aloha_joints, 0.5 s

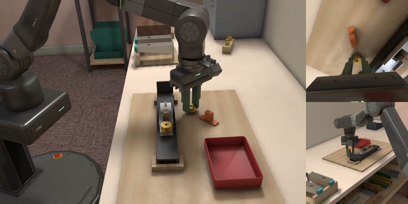R joints -6 52 54 0 73 37, 704 -1 32, 0 0 -100, -52 -86 0, 24. Torso joints 344. Camera 889 -666 482, -35 77 -53, 92 38 -6
[-0.101, 0.911, 0.949, -0.001, 1.282, 0.645, 0.22, 0.344]

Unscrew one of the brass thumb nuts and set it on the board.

[-0.100, 0.912, 0.949, -0.001, 1.282, 0.645, 0.40, 0.344]
